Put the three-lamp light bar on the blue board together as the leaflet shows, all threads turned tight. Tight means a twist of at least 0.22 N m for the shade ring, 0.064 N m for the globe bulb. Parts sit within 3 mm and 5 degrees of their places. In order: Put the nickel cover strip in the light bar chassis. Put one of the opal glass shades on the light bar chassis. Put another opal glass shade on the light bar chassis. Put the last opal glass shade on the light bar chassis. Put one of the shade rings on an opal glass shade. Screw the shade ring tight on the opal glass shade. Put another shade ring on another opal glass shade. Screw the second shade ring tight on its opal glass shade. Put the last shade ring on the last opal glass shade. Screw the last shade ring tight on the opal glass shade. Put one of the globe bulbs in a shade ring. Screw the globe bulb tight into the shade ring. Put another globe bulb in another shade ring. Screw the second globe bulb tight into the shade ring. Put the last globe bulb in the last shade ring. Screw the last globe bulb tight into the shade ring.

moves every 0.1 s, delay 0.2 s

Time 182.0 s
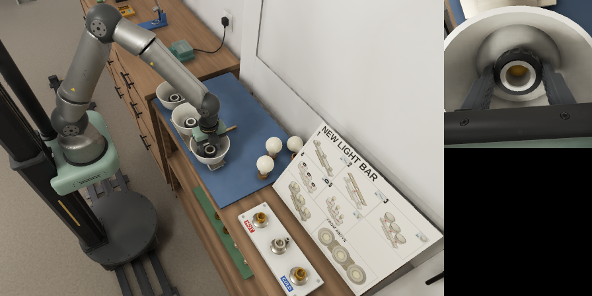C551 R490724424500600500594500533052e421610445

R500501500500554500500e504508521
R500501500500551500500
R500501500500538500500
R500501500500522500511
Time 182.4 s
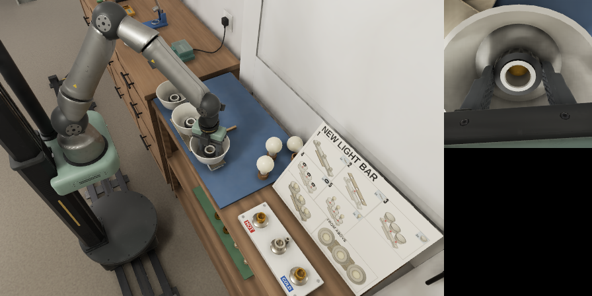C551 R490724424500600500588500453052e423612453

R500501500500510500500
hold
hold
R500500500500498500500
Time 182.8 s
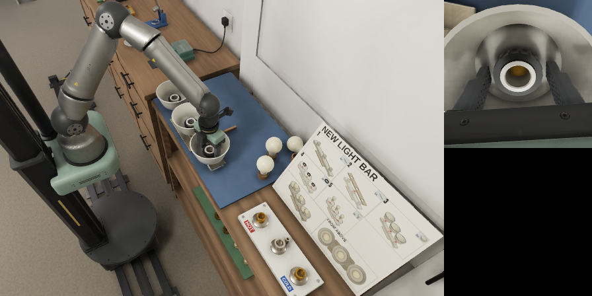C551 R490724424500600500570500429063e423614458

R500500500500487500500
R500500500500474500500
R499500500500461500500
R500500500500451500500
